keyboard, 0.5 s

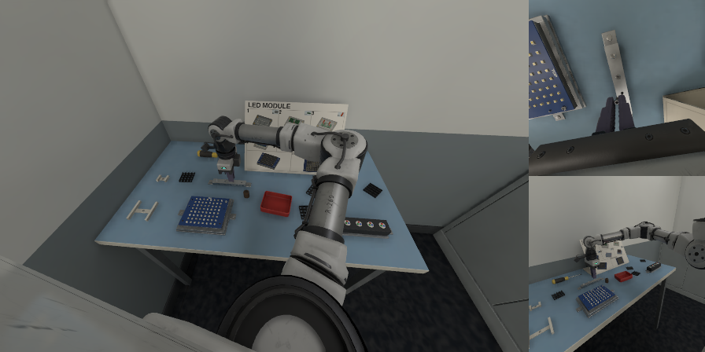R -134 525 493, 0 100 0, 9 0 100, 8. Base. Camera 579, 0 72 69, 100 0 0

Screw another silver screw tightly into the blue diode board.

> a12 r11 s114 x3
